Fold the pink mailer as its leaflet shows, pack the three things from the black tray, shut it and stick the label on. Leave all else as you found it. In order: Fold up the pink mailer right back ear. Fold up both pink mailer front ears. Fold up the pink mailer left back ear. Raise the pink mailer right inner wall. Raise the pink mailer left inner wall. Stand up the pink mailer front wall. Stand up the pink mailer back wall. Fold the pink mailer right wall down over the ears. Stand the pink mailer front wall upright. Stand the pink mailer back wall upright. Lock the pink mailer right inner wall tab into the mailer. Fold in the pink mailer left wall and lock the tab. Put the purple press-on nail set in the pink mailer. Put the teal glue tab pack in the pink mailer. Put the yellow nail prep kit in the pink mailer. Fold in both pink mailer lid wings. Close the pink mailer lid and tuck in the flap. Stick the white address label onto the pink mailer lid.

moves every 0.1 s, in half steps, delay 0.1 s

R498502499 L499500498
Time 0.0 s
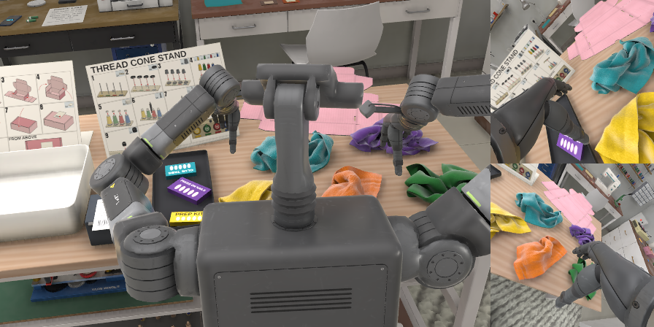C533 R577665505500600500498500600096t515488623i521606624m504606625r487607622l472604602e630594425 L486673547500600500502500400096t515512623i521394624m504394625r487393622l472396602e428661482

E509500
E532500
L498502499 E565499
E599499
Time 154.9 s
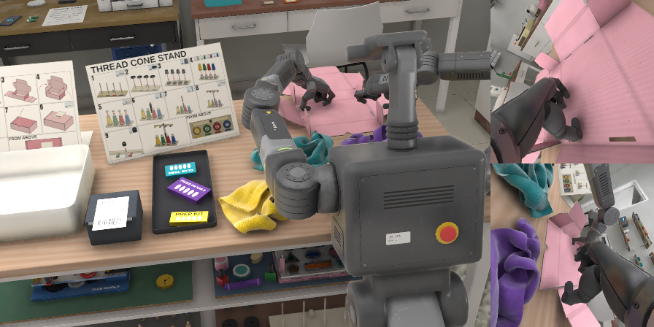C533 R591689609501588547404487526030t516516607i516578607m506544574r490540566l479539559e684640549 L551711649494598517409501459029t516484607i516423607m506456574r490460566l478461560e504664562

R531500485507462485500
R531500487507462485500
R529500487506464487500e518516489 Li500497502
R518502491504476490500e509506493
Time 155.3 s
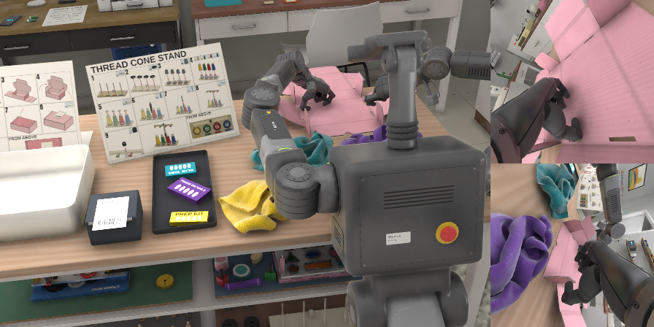C533 R597688606497586551400496501030t516516607i516578607m506544574r490540566l479539559e690644546 L551711649494598517409501459029t516484607i516423607m506456574r490460566l478461560e504664562

Re502500498
R498504498
hold
hold
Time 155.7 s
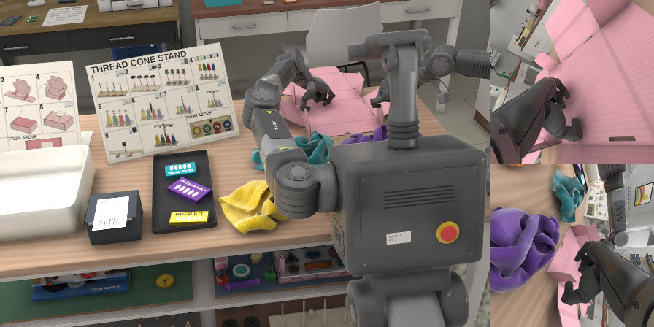C533 R599688605495586551400500491030t516516607i516578607m506544574r490540566l479539559e691645545 L551711649494598517409501459029t516484607i516422607m506456574r490460566l478461560e505663562

hold
hold
R496502499
Lt501501501
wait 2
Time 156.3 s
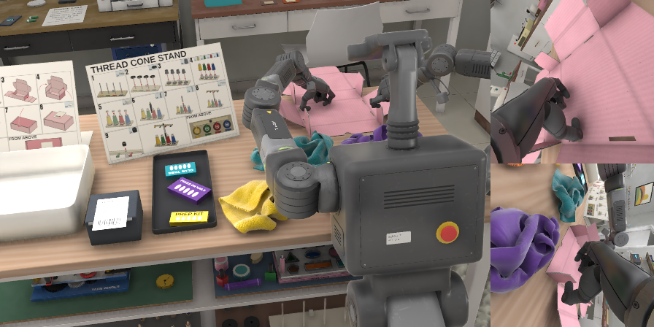C533 R599688605495586551400500491030t516516607i516578607m506544574r490540566l479539559e691645545 L551711649494598516409501459029t516484607i516422607m506456574r490460566l478461560e505663562

Li500497502
Rt501498504i500503506m500500504r500500501
Rt503491512i500512514m499501520r500499514l501499504
Rt500482516i502521516m498529544r498511539l501501526 Lt501501500
Rt497476512i504523510m498554545r495544553l497524546
Rt499482505i505514503m499553529r496567540l492558540
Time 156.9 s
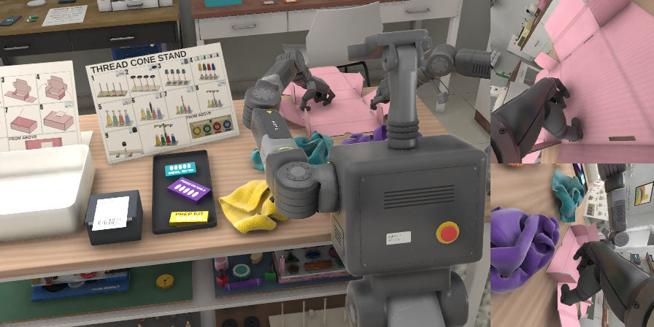C533 R599688605495586551400500491046t518507618i516591621m505546597r490539582l480537567e691645545 L551711649493598516409501459029t516484607i516422607m506456574r490460566l478461560e505663562

Rt500489500m500537508r499551518l491560519
Rt500496499i502501500m500518500r502528501l496538500 Li500496503
Rr502510498l500515495
Rl501508496
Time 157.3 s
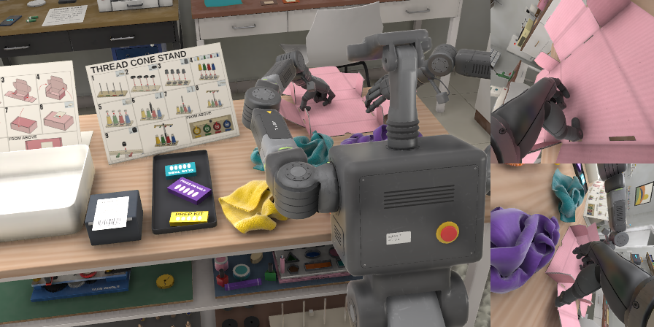C533 R599688605495586551400500491096t516488623i521605624m504602626r487601623l471597606e691645545 L551711649494598517409501459029t516484607i516422607m506456574r490460566l478461560e505663562

Rt499502501i500498501m500498500r500500499l501504498
R500504502l500502499
R499508504t500505501l500498501 Lt500501500
R499510504t500503501i500497501r500497500
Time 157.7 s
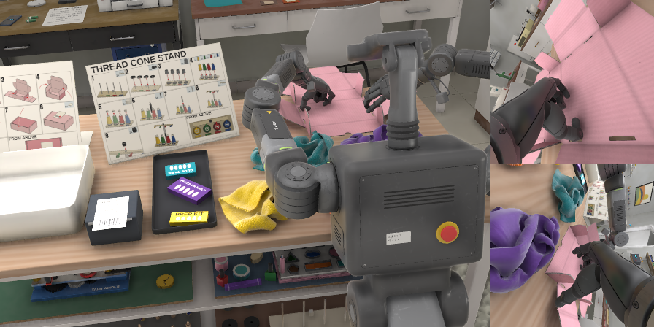C533 R599688605495586551400500491096t515489623i521604625m504604626r488604621l472603603e691645545 L551711649494598517409501459030t516484607i516422607m506456574r490460566l478461560e505663562

R498510502t500510503i500492502m500497500r500495500l500497502
R498510502t500504500i500495500m500496499l500499501
R499510504i500496500m500496500r500495500l500498501
R499510504t500500499i500499499m500495500l500497502
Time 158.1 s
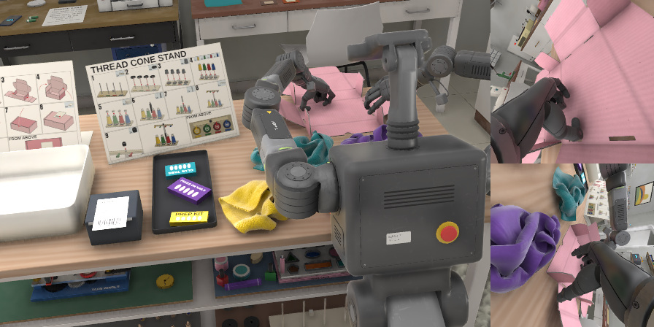C533 R599690606495586551400500491087t515497626i521597626m504601625r488600621l472600605e691646546 L551711649494598517409501459030t516484607i516422607m506456574r490460566l478461560e505663562

R499510504t500502500i500499500m500498500r500495500l500495502
R498510502t500513502i500493501m500495500
R500510502t500504500i500496500r500495500l500499500
R500510502m500495500r500496500l499500500 Lt499501500
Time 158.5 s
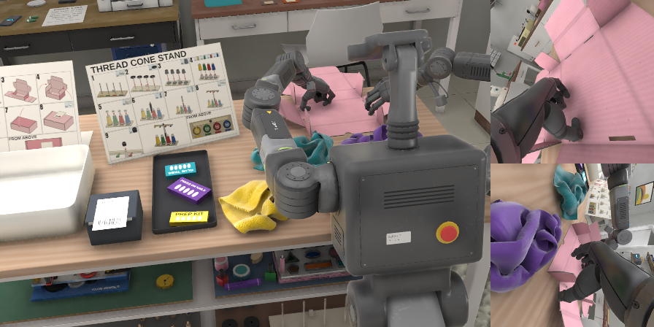C533 R599691607495586551400500491081t515500625i521595626m504597625r488595621l473592608e691647546 L551711649494598517409501459030t516484607i516422607m506456574r490460566l478461560e505663562

R499510504t500498499i500499499m500495500r500495500l500499501
R499510504t500501499i500497499m500495500r500496500 Li499496502
R497510504t500503500i500496500m500495500r500495500l500497500
R497510504t500504500i500495500m500495500
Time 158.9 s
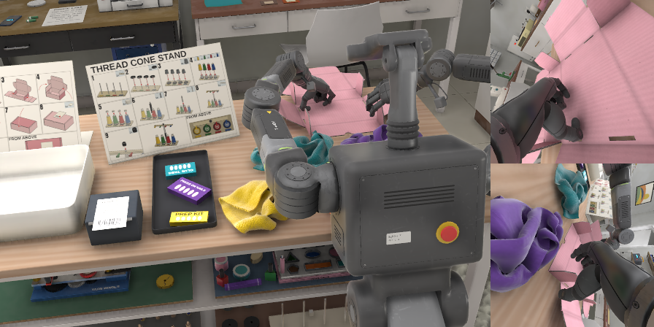C533 R599693608495586551400500491073t515503625i521591625m504591625r488589621l473590609e691647547 L551711649494598517409501459030t516484607i516422607m506456574r490460566l478461560e505663562

R499510504t500505500i500494500m500495500r500495500l500495500
R499510504i500495500m500495500l500497500
R500510502t500504500i500495500m500495500r500495500l500495500 Lt500501500
R498510502t500504500i500495500m500495500r500496500
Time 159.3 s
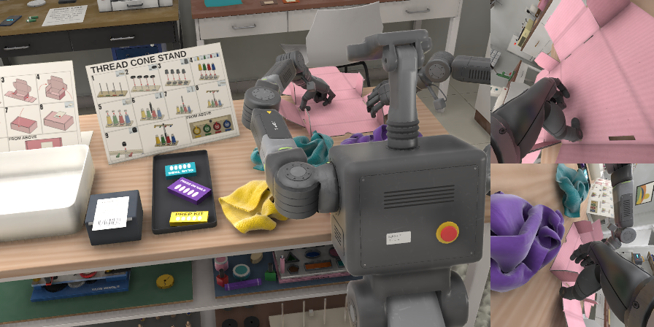C533 R599695609495586551400500491061t515508624i521584625m504585625r488584621l473585609e690648547 L551711649494598516409501459030t515484607i516422607m506456574r490460566l478461560e505663562

R499512504t500504500i500495500m500495500r500495500l500495500
R499512504t500504500i500495500m500495500r500496500l500497500
R499512504t500504500i500495500m500495500r500495500l500495500 Lt501501500
R497510504t500504500i500496500m500495500l500497500
